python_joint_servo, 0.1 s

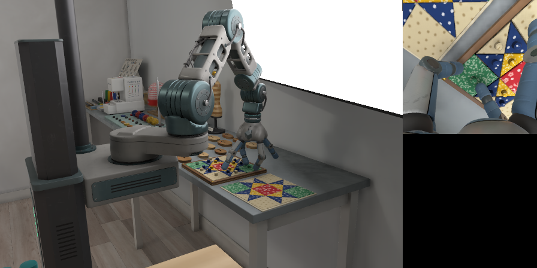R joints 49 -74 36 109 -3 34 -64, 507 48 35, -1 4 -100, -1 100 4, 37, tips 0 -28 157, 115 0 145, 0 28 157, -115 0 145. Torso joints 569. Base. Camera -245 -963 465, 46 85 -24, 87 -48 -3
arm.servo_j([0.859, -1.300, 0.633, 1.898, -0.046, 0.601, -1.114])
arm.gripper.move(0.037)
arm.move_thumb(0.000, -0.028, 0.157)
arm.move_index(0.115, 0.000, 0.145)
arm.move_middle(0.000, 0.028, 0.157)
arm.move_ring(-0.115, 0.000, 0.145)
torso.move(0.569)
base.move(0.000, 0.000, 0.000)

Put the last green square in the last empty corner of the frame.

arm.servo_j([0.857, -1.298, 0.586, 1.902, -0.047, 0.645, -1.112])
arm.move_index(0.123, 0.000, 0.139)
arm.move_ring(-0.123, 0.000, 0.139)
